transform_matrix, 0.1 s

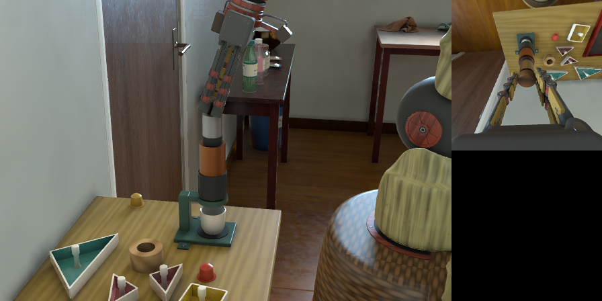R 440 -101 299, 30 6 -95, -18 98 0, 42. Camera 24 895 646, 34 -86 -39, -93 -37 0
matrix: -0.936 -0.182 0.301 0.440 -0.173 0.983 0.056 -0.101 -0.307 0.000 -0.952 0.299; gripper: 0.042

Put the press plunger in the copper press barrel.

matrix: -0.937 -0.183 0.299 0.439 -0.174 0.983 0.057 -0.100 -0.305 0.001 -0.952 0.282; gripper: 0.033
